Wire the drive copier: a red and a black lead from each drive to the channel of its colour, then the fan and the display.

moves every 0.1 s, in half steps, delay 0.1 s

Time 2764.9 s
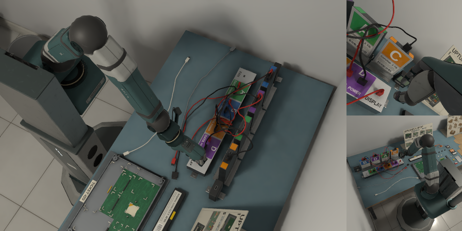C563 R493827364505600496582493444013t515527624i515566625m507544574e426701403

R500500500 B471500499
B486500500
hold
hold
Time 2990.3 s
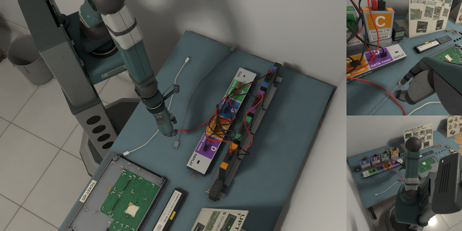C563 R472835400530591528499530404008t515530624i515564626m506544575e439695434

B500500423
B500500427
B500500432
R500500500 B500500438
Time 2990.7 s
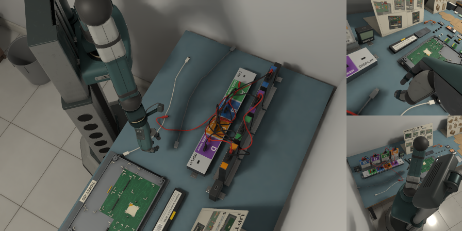C563 R456835386536591521479530407008t515530624i515564626m506544575e431695426

B500500445
R500500502 B500500452
B500500461
R500500500 B500500469
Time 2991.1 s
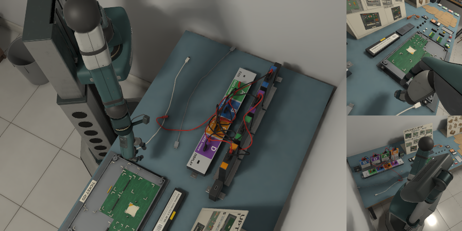C563 R444835379539591515465530411008t515530624i515564626m506544575e425695422

B500500478
R500500500 B500500486
R502500502 B498500496
B491500507
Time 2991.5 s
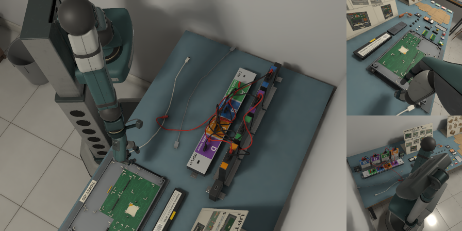C563 R440835377539591513461530413008t515530624i515564626m506544575e423695421

B479500518
B466499528
B454499537
B446498544
